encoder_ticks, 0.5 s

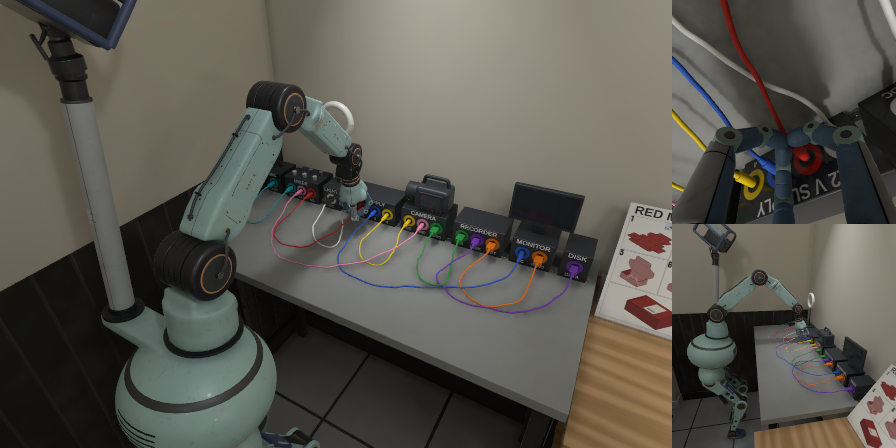R joints 1 38 89 0 32 -26, 597 -10 34, 23 0 -97, 88 42 21, 0, tips 0 -3 131, 9 7 132, -7 3 131. Torso joints 269. Base. Camera -443 -614 786, 70 46 -54, 53 -85 -4
2058,2478,3061,2050,2407,1755,0,0,-3,131,9,7,132,-7,3,131,269,0,0,2048

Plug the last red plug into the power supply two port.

2059,2474,3077,2056,2348,1749,27,0,20,109,-19,-11,98,21,-12,97,269,0,0,2048
